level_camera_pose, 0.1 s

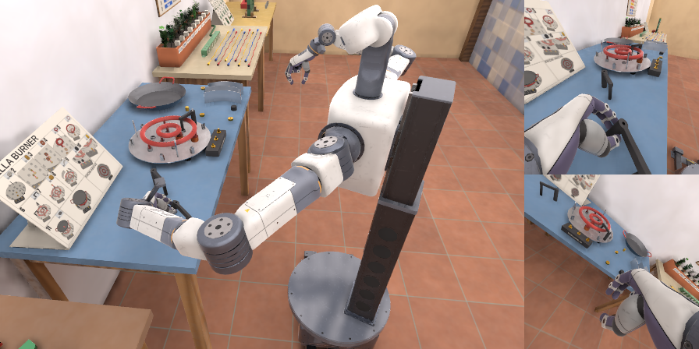R 152 600 1400, 0 100 0, -99 0 13, 34, tips 15 22 124, 24 71 125, 6 71 125, -10 40 66, -22 40 60. L -300 764 778, 49 78 38, 62 0 -79, 14, tips 14 -31 124, 24 -60 125, 6 -60 124, -10 -43 56, -22 -42 51. Base. Camera 819, 0 63 78, 100 1 0
R538650600500600500401500513034t500500500i500500500m500500500r500500500l500500500 L425691444549578538562500421014t500500500i500500500m500500500r500500500l500500500 B500500500

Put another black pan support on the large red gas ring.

Ri500501500m500501500 L426691445556572541559500419000t503478492i498512496m499508497
